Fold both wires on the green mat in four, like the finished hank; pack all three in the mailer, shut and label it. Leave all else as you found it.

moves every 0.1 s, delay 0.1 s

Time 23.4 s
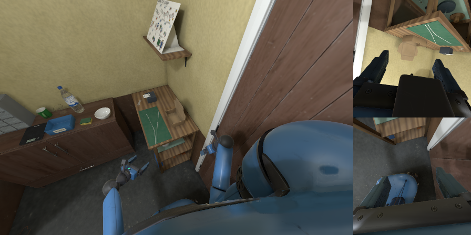C549 R554691340483596524593507537094e543655252 L443697326539550577410501544094e453655209 E478549

hold
R499499501501497499500 L499498499
R497498502503491498500 L499497499499499500500
R493497504505483497500 L497494498498498501500
R490496507508474495500 L496491496498498501500
R487495509511466492500 L494488495498497501500
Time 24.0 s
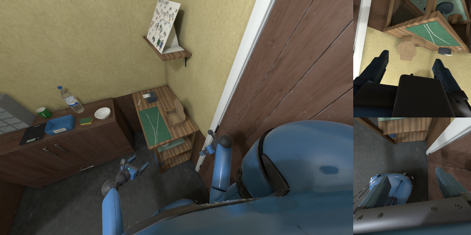C549 R552690341482595526584501555094e543655252 L442694326537552577410501543094e453655208 E478549

R485494510513460490500 L493487494497496501466
R484493511514457489500 L493486494496496501500
R483493512515457488500 L492485494496496502500
R483493511515458487500 L492485494496495502500
R482493510515458486500 L492486493496495501500
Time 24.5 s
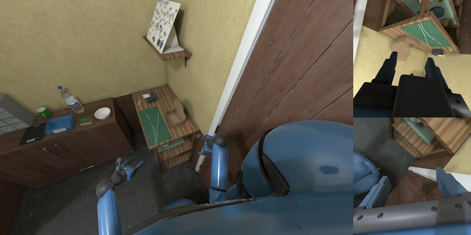C549 R543687348478591535519469593094e544655251 L438687322530558576407501536060e454654206 E478549

R482492510516458486500 L491486493497496501500
R482492509517458485500 L491486493497496502500
R482493508518459484500 L491487492496496502500
R482493508518459483500 L490487492496496501500
R482492507518460482500 L490488492497496501500
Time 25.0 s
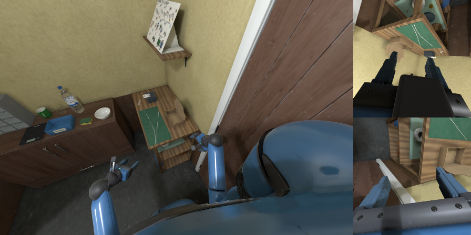C549 R533683353473586544439450561094e546655251 L433679318522564574404501528060e456654204 E478549

R481492506519461482500 L492490493498496502500
R481493505519461481500 L494493495498497501500
R481493504519462480500 L496495496498498500500
R481493503520462479500 L497497498
R481493502521463478476
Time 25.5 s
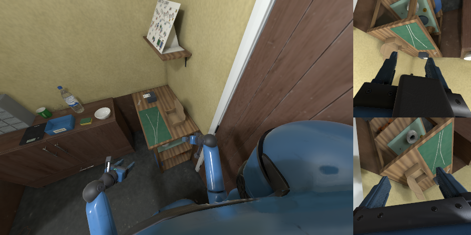C549 R523679356468580551405473483094e547655250 L430675315517567572403500522060e456654204 E478549

R481492500521464478500
R480492498521465477500
R481493497522465476500
R482494495522465476500
R482493493522467475500
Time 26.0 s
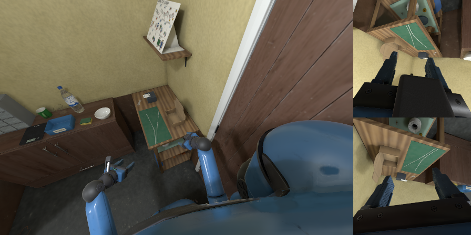C549 R512675355464572559440530426073e550654246 L430675315517567572403500522060e456654204 E478549

R483494492523468475500
R484495490523469475500
R485495489522471475500
R487495490520474477500
R490496491517479481500
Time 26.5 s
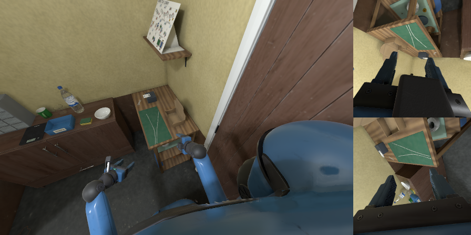C549 R503672350460564565511574434070e555653240 L430675315517567572403500522060e456654204 E478549

R494498494511487488500
R497499498504494495500
hold
hold
hold
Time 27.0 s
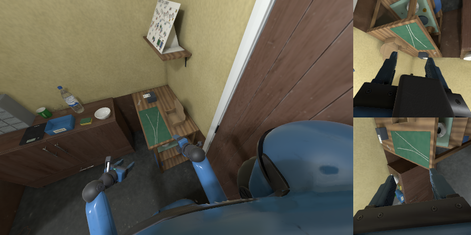C549 R501671348458562567533579448070e558652238 L430675315517567572403500522060e456654204 E478549

B501501499
B502505495
B504510490
B507515484
L497501500500500500500 B510519479
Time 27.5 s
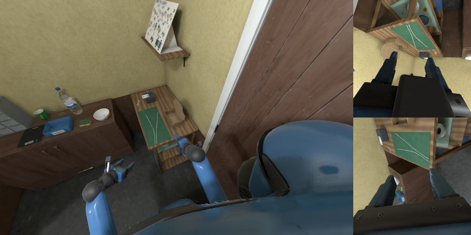C549 R500671348458562567533579448070e557652238 L429675315517567572403500522060e456654204 E478549

L497501500 B512524475
B514528470
B516532465
B519536460
B521540456
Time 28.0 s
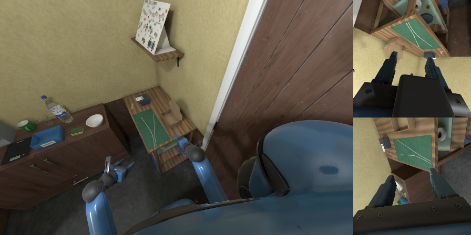C549 R501671348458562567533579448070e558652238 L429675315517567572403500522060e456654204 E478549

B523543453
B525547449
B526550445
B528553442
B530555439
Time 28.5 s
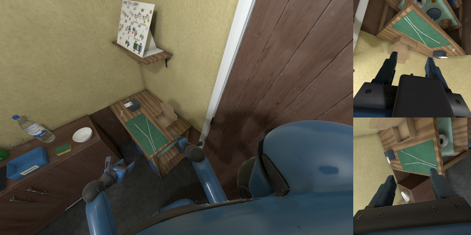C549 R501671348458562567533579448070e561652239 L429675315517567572403500522060e460654203 E478549

B531557437
B532559435
B533561433
B534562431
B535562430
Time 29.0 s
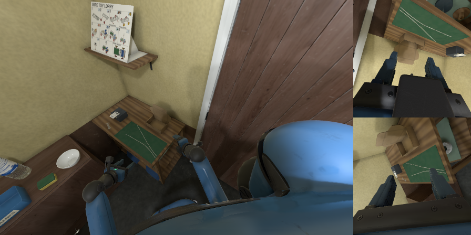C549 R501671348458562567533579448070e561652240 L429675315517567572403500522060e461654203 E478549

R500501501 B535563429
B535564430
B535564430
B535563430
B534562431
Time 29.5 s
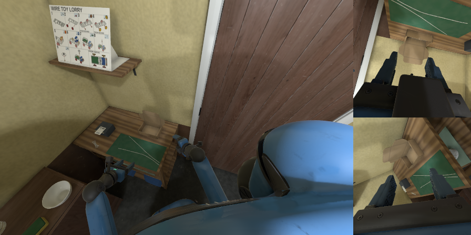C549 R501671348458562567533579448070e562652240 L430675315517567572403500522060e461654203 E478549

B534561432
B533560433
B531558435
B530556438
B529554441
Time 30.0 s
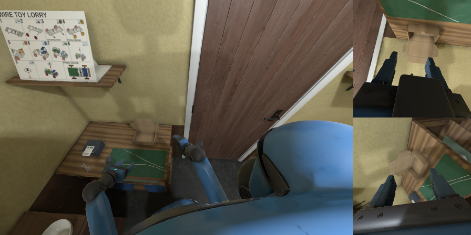C549 R501671348458562567533579448070e562652239 L430675315517567572403500522060e461654203 E478549

B528552443
B526549446
B524545451
B521541455
B519538458
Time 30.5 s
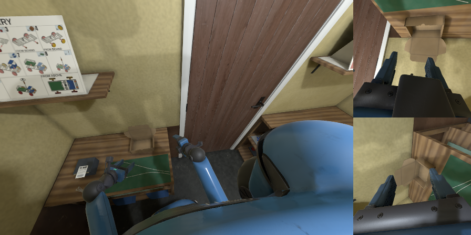C549 R501671348458562567533579448070e561652239 L430675315517567572403500522060e460654203 E478549

B517534462
L502499500 B516531467
B513526472
B511522477
B508517482
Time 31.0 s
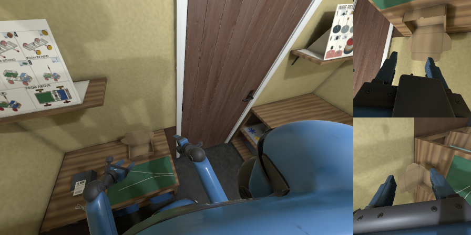C549 R501671348458562567533579448070e558652238 L430675315517567572403500522060e457654204 E478549

B506512486
B503507491
hold
hold
hold
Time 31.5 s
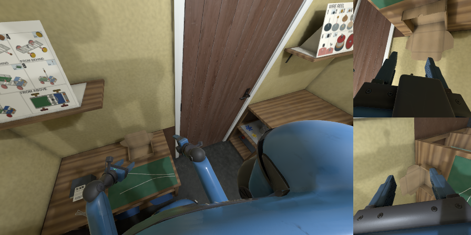C549 R501671348458562567533579448070e558652238 L430675315517567572403500522060e457654204 E478549

hold
hold
hold
R500501500 L500502500
R500506500e500506500 L500506500e500506500
